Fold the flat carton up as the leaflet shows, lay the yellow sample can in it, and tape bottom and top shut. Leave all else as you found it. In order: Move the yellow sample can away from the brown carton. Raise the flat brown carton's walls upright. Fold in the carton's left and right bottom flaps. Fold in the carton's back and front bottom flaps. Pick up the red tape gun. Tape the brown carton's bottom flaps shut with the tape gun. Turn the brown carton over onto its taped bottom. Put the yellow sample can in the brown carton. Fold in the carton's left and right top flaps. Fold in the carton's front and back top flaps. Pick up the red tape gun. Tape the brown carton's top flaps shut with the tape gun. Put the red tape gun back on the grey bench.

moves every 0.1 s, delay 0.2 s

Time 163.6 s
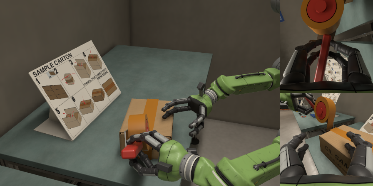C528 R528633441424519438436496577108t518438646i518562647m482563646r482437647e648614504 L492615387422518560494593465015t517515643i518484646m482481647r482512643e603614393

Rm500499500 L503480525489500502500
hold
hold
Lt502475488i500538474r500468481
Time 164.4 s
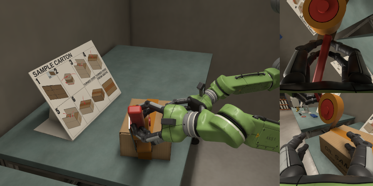C528 R528633441424519438436496577108t518438646i518562647m482563646r482437647e648614504 L494605399421532553490578438015t517516643i518485646m482481647r482512643e608613398

R500508501 L494489469
R494492502 L494484466503499499500
R487476503498498496500 L494479466508499498500
R477469508498492497500 L495476471512499495500
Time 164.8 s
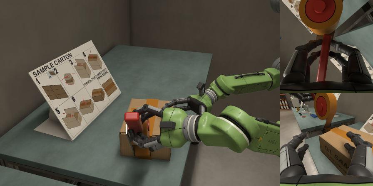C528 R528632441424519438436496577108t518438646i518562647m482562647r482437647e648614504 L492602389421534551488573433015t518516644i518485646m482483646r482514644e603611394

R472475515500486497500 L498473479515499492500
R471479523501484497500 L502474495516497487500
R475482529502486497500 L505476512516496481500
R481484539504491497500 L507481528516496477500
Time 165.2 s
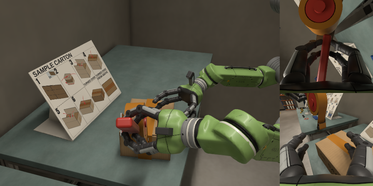C528 R519623444432522430428500569108t518438646i518562647m482562647r482437647e638613500 L490593377423531555495583445015t518516644i518485646m482483646r482514644e594606385

R486485547505496497500 L508484536516495474500
R491486554506501496500 L509489538514493473500
R493487558506504496500 L510493538513492474500
R495488559506505495500 L510497538512491474500
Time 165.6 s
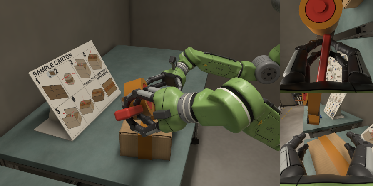C528 R510616460444528422419500558108t518438646i518562647m482562647r482437647e622610501 L492586386431543558526590464015t518516644i518485646m482483646r482514644e591598386

R495487559506506495500 L509499537511490475500
R497487558506507495500 L508501537509488476500e496493512
R500486558506509495500 L508502538508487477500e493498512
R505485558506511495500 L509503538508486478500i500539472r500466482e492501512
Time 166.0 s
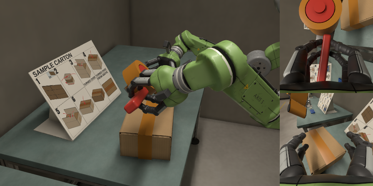C528 R508611485441537428423501563108t518438646i518562647m482562647r482437647e615606505 L496585401442558557561577484015t518516644i518485646m482483646r482514644e591592391

R508484557505514494500 L510504538507485479500e493500513
R511483556505516494500e500494505 L510505538506483480500e496498515
R514482555505517494500 L509505537505482482500e496497515
R515482555505518494500e501496505 L509506537504482483500e497498516
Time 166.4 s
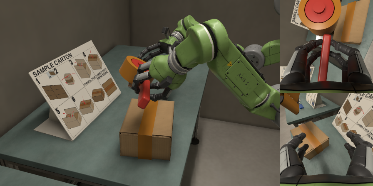C528 R508605510434547441433501575108t518438646i518562647m482562647r482437647e613602511 L499588417452571551584554505015t518516644i518485646m482483645r482515644e589592397

R514484551504517494500 L509506537504481484500m500540473r500465480e497499516
R509489531503511496500e499496506 L509508538504480486500e499500517
R504495511 L509509538504480488500
L509510537503479490500
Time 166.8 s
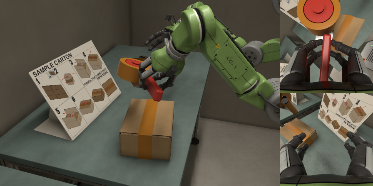C528 R514598533427556461454501589108t518438646i518562647m482562647r482437647e614599515 L503591433459581542590530531015t518516645i518485646m482484645r482515644e587591404

Re504493496 L510509537503479492500
L510510537503478493500
L510512537504478494500m500539475
L510514537504477496500
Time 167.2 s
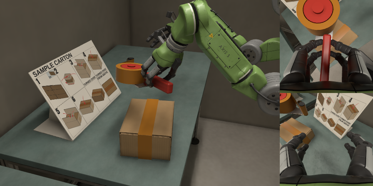C528 R515597536426557465457500590108t518438646i518562647m482562647r482437647e614598515 L506596449461586532580515558015t518516645i518485646m482484645r482515644e589590411

L510518537504477498500
L510522537504477500500
L510526537505477501500
L510529537506477502500
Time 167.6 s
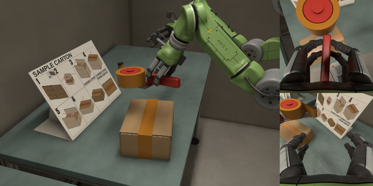C528 R515597536426557465457500590108t518438646i518562647m482562647r482437647e614597515 L510604465459589521557506582015t518516645i518485646m482484645r482515644e591590418

L509529534506479503500
L506518521504487503500
hold
hold
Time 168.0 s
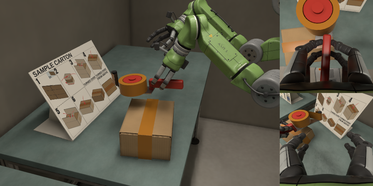C528 R515597536426557465457500590108t518438646i518562647m482562647r482437647e614597515 L513616481453588512527501596015t518516645i518485646m482484645r482515645e593594424

hold
hold
L501498499500500502500
B500499500
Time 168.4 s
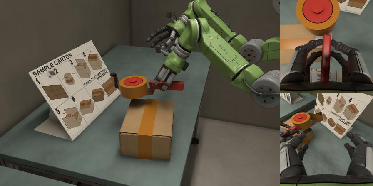C528 R515597536426557465457500590108t518438646i518562647m482562647r482437647e614597515 L514618483452587512523499597015t518516645i518485646m482484645r482516645e594594425

B500495500
Lt501474487i499539472r499464481 B499490500
B498484499
B497479499
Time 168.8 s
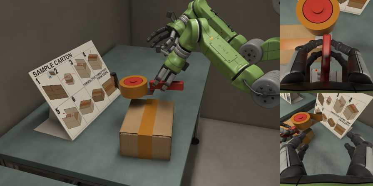C528 R515597537426558465457500590108t518438646i518562647m482562647r482437647e614597516 L514618483452587512523499597015t518516645i518485646m482484645r482516645e594594426

B497474499
B496469498
B496464498
B495460498
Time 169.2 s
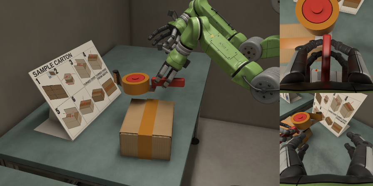C528 R518597545426557465457500590108t518438646i518562647m482562647r482437647e617597524 L516618491452587512523499597015t518516645i518485646m482485645r482516645e596594434

B495456498
Lt500474486i499539471m499538476r499464480 B494451498
B494448498
B493444497
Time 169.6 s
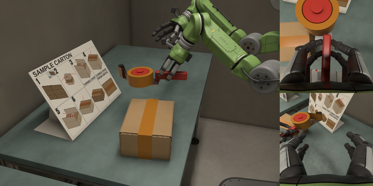C528 R523597562426558465458500591108t518438646i518562647m482562647r482437647e622597540 L521618508452587512523499597015t519516645i518485646m482485645r482516645e601594450

B493441497
B492439497
B492437497
B492435497
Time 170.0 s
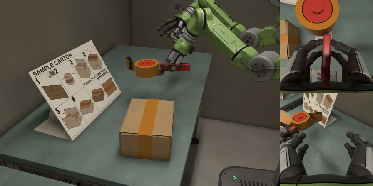C528 R531597586426558466458500591108t518438646i518562647m482562647r482437647e629597563 L529618532452587512524499597015t518517645i518485645m482485645r482516645e608594473

B492433497
B492432497
B492432497
B492432496
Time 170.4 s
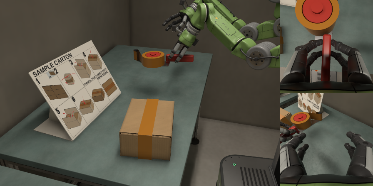C528 R540597613425557467459500591108t518438646i518562647m482562647r482437647e639597589 L538618559452587513525500597015t518517645i518485645m482485645r482516645e616594500

B491431496
B492432497
B492434497
R501499499 B492435497
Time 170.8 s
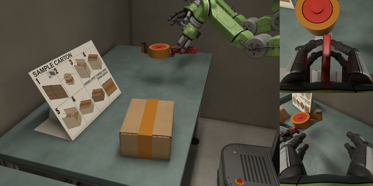C528 R550598642425557467460500592108t518438646i518562647m482562647r482437647e648597618 L547618589452587513526500597015t518517645i518485645m482485645r482516645e625594528

B492437497
B493439497
B493442497
Li499539471m499537477r499464480 B493446498
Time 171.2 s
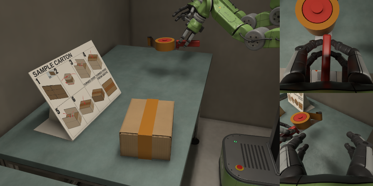C528 R560598670425557468461500592108t518438646i518562647m482562647r482437647e658597644 L556618616452587514527500596015t518517645i518485645m482485645r482516645e634594555

B494450498
B495453498
B495457498
L501498499 B495461498
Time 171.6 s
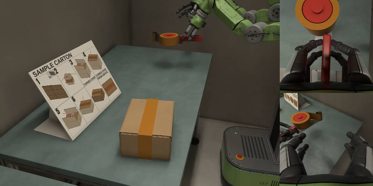C528 R568598693424557468462500592108t518438646i518562647m482562647r482437647e666597667 L565618639452587514528500596015t518517645i518485645m482485645r482516645e642594577

B496465498
B497471499
B497476499
B497481499
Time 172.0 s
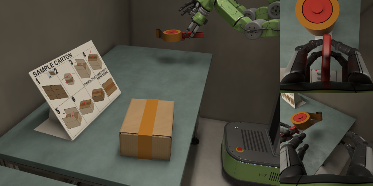C528 R575598710424557469462500593108t518438646i518562647m482562647r482437647e672597683 L571618656452587514528500596015t518517645i518485645m482485645r482516645e647594594

B498486499
B499492500
hold
hold
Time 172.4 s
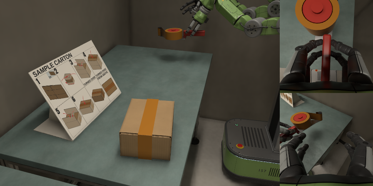C528 R578598719424557469462500593108t518438646i518562647m482562647r482437647e675597691 L574618665452587514528500596015t518517645i518485645m482485645r482516645e650594602

L498500499
L487509509500498501500
L474518520500496501500
L466524525500494502500
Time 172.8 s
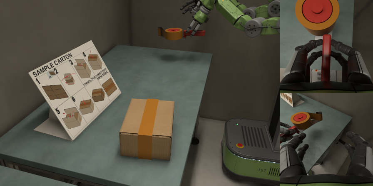C528 R578597719424557469462500593108t518438646i518562647m482562647r482437647e676597692 L573618665452587514528500596015t518517645i518485645m482485645r482516645e650594603

L464524525501494502500
L465524524501495502500
L466523523501495502500
L469524521501495502500t501473485i499539471m499537478r499464480
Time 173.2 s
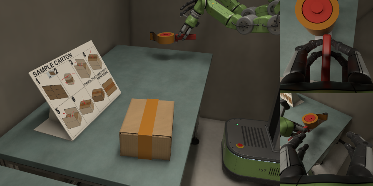C528 R578598719424557469463500593108t518438646i518562647m482562647r482437647e676597692 L560628675452587510521500598015t518517645i518485645m482485645r482516645e641592613

L472526519501496503500
L481530513501497503500
L491532507
L498527502
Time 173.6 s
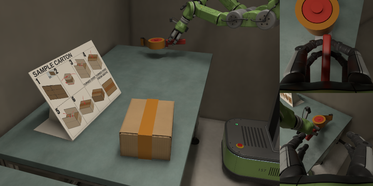C528 R578597719424557469463500593108t518438646i518562647m482562647r482437647e676597691 L546640684451587506514500599015t518516645i518485645m482485645r482516645e630587623

L500518499
L501512499
L502511499
L501506499
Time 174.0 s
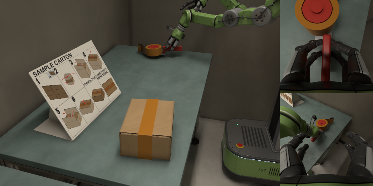C528 R578598719424557469462500593108t518438646i518562647m482562647r482437647e676597691 L543651686451587506512500599015t519516645i518485645m482485645r482516645e627587626

L501503499500500500500t500479490i499532480m499529485r499472487
Lt500493497i500512495m500511496r500490497
Lt500501500i500500501m500499500r500500501
Lt500502500i500499500r500501500
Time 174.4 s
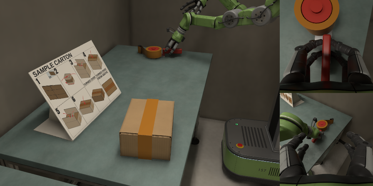C528 R578598719424557469462500593108t518438646i518562647m482562647r482437647e676597692 L543655687450587507512500599015t519516645i518485645m482485645r482516645e627588627

Lt500502500i500499500m500499500r500501500
Lt500502500i500499499m500499499r500502499
Lt500506501i500494500m500494500r500506500
Lt500510501i500490500m500489500r500510500
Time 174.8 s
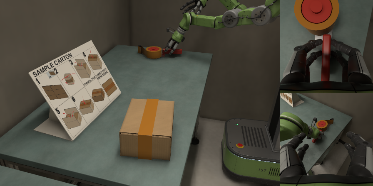C528 R578597719424557469462500593108t518438646i518562647m482562647r482437647e676597692 L543655687450587506512500599021t518519645i518482646m482482646r482518646e627587627

Lt500508501i500490501m500490501
Lm500494501
hold
hold
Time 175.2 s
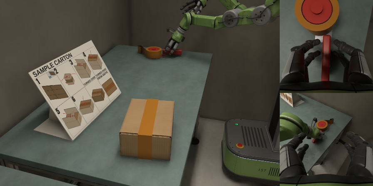C528 R578597719424557469462500593108t518438646i518562647m482562647r482437647e676597692 L543655687450587506512500599037t518528646i518474646m482474646r482526646e627587627

Li500499500
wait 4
L501481499
L501463498
L503455496
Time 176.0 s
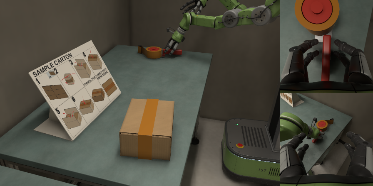C528 R578597719424557469462500593108t518438646i518562647m482562647r482437647e676597692 L543655687450587506512500599042t518528646i518471647m482471646r482529646e627588627

L505458490t500504500i500497500m500497500r500503500
L509459483t500509500i500491500m500491500r500509500
L513462476t500514500i500486500m500486500r500514500
L517465469t500517500i500483500m500482500r500518500
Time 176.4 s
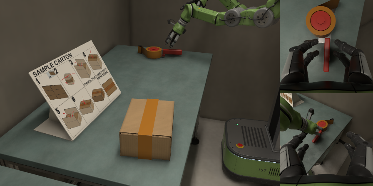C528 R578597719424557469462500593108t518438646i518562647m482562647r482437647e676597692 L544639685450586507513499599043t518529646i518471647m482471646r482529646e629585624

L519466465t500518500i500481500m500481500r500519500e515507479
L520467464t500518500i500481500m500481500r500519500e514507479
L520467464t500513500i500486500m500486500r500514500
L519466464
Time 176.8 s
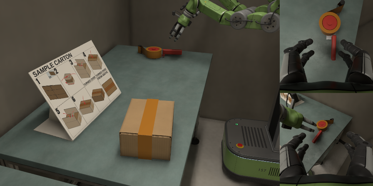C528 R578597719424557469462500593108t518438646i518562647m482562647r482437647e676597692 L551624674450586507513499599079t518548646i518453647m482453647r482547646e635588615

L518469466
L512480478
L505492490
hold
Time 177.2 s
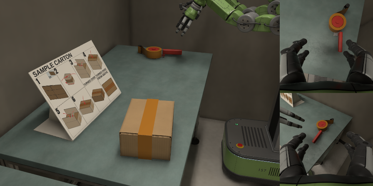C528 R578597719424557469462500593108t518438646i518562647m482562647r482437647e676597692 L559611659450586507513499599105t518560647i518440647m482440647r482560646e641589607

hold
hold
hold
hold
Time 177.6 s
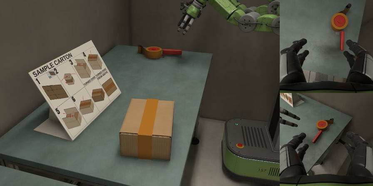C528 R578598719424557469462500593108t518438646i518562647m482562647r482437647e676597692 L559609657450587507512500599105t518561647i518440647m482440647r482561646e642588606

hold
hold
hold
hold
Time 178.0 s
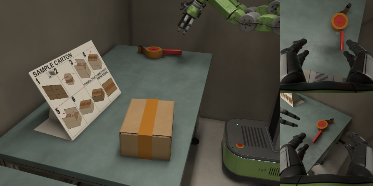C528 R578597719424557469462500593108t518438646i518562647m482562647r482437647e676597692 L560609657450587506512500599105t518561647i518440647m482440647r482561646e642588606

hold
hold
hold
hold
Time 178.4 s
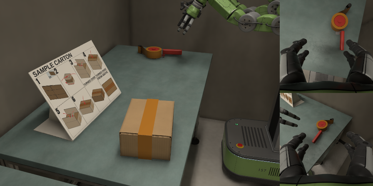C528 R578598719424557469462500593108t518438646i518562647m482562647r482437647e676597692 L560609657450587506512500599105t518561647i518440647m482440647r482561646e642588606

hold
hold
hold
hold
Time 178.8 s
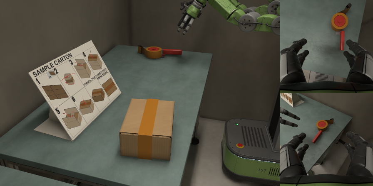C528 R578597719424557469462500593108t518438646i518562647m482562647r482437647e676597692 L560609657450587506512500599105t518561647i518440647m482440647r482561646e642588606

done
